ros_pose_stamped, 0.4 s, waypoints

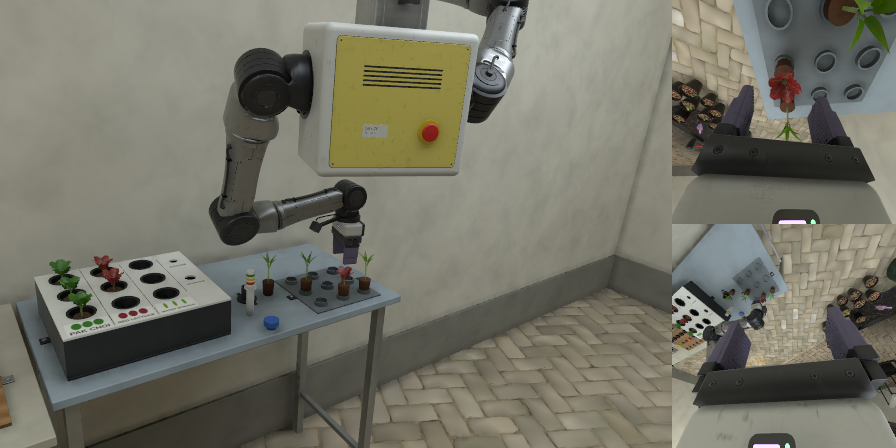R 544 -249 704, 0 0 -100, 0 -100 0, 94. L 286 -47 142, 0 0 -100, 100 7 0, 68. Base. Camera -1007 407 706, 90 -29 -33, -29 -96 7
right_pose: {position: {x: 0.5444, y: -0.2487, z: 0.7043}, orientation: {x: 1.000, y: 0.000, z: 0.000, w: 0.001}}
right_gripper: {position: 0.0940}
left_pose: {position: {x: 0.2864, y: -0.0472, z: 0.1421}, orientation: {x: -0.681, y: -0.732, z: 0.000, w: 0.003}}
left_gripper: {position: 0.0680}
base: {forward: 0.0000, left: 0.0000, turn_left: 0.000}

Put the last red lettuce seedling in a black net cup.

right_pose: {position: {x: 0.5445, y: -0.2483, z: 0.7041}, orientation: {x: 1.000, y: 0.000, z: 0.000, w: 0.000}}
left_pose: {position: {x: 0.2893, y: -0.0535, z: 0.0936}, orientation: {x: -0.675, y: -0.738, z: 0.001, w: 0.000}}
base: {forward: 0.0002, left: 0.0000, turn_left: 0.000}
